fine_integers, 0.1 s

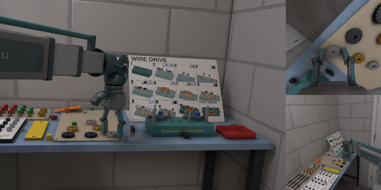R 535 -405 19, 0 0 -100, 64 77 0, 50. Base. Camera -416 -306 331, 96 -20 -19, -19 -98 6
53547,-40534,1903,10750,29491,-35,5038,0,0,0

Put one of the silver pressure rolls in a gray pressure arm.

53529,-40518,1639,10747,29485,-39,5035,-3,2,0
